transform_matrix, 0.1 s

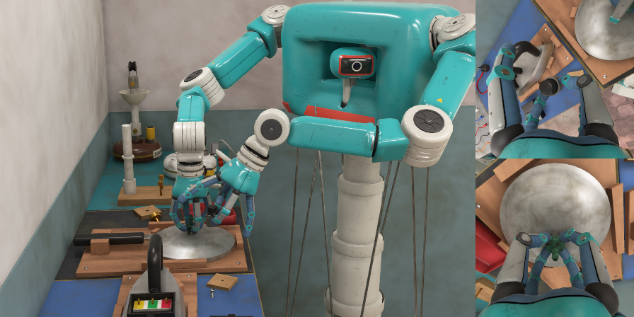R 519 -101 62, 0 -1 -100, 94 -35 0, 20, tips 0 -17 123, 18 0 122, 0 17 122, -16 0 123. L 593 67 156, 41 -34 -85, -61 -79 2, 22, tips 0 17 123, 75 0 122, 0 -18 123, -75 0 122. Base. Camera 1342 927 617, -66 -70 -29, -73 69 0
right matrix: 0.348 0.937 -0.002 0.519 0.937 -0.348 -0.005 -0.101 -0.006 0.000 -1.000 0.062; gripper: 0.020; thumb: 0.000 -0.017 0.123; index: 0.018 0.000 0.122; middle: 0.000 0.017 0.122; ring: -0.016 0.000 0.123
left matrix: 0.676 -0.613 0.410 0.593 -0.513 -0.790 -0.335 0.067 0.529 0.016 -0.848 0.156; gripper: 0.022; thumb: 0.000 0.017 0.123; index: 0.075 0.000 0.122; middle: 0.000 -0.018 0.123; ring: -0.075 0.000 0.122
base: 0.000 0.000 0.000

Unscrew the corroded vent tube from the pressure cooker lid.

right matrix: -0.098 0.995 0.000 0.521 0.995 0.098 -0.006 -0.103 -0.006 -0.001 -1.000 0.063; gripper: 0.005; thumb: 0.000 0.014 0.100; index: -0.023 0.000 0.086; middle: 0.000 -0.022 0.089; ring: 0.024 0.000 0.086
left matrix: 0.676 -0.612 0.411 0.593 -0.513 -0.790 -0.335 0.067 0.530 0.016 -0.848 0.156; gripper: 0.007; thumb: 0.000 0.003 0.117; index: 0.076 0.000 0.121; middle: 0.000 0.001 0.112
